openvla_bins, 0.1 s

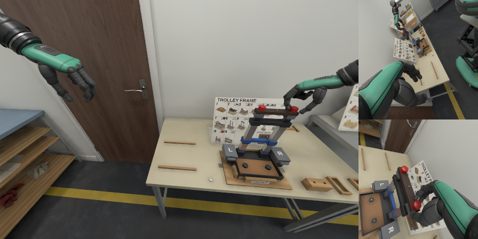R 454 -44 465, 0 79 61, -62 -47 62, 27, tips 15 26 124, 24 68 125, 6 68 125, -9 40 65, -21 39 59. L -299 -67 354, 1 78 62, -100 6 -6, 38, tips 15 -20 125, 24 -73 125, 7 -74 126, -10 -40 66, -21 -39 60. Base. Head 5 35. Camera 1376, -1 -79 -62

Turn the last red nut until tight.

128 128 128 128 130 130 53 128 130 128 128 128 128 128 128 128 128 128 128 128 128 128 128 128 128 128 128 128 102 128 128 128 128 128 128 128 128 128 128 128 128 128 128 128 128 128 128 128 128
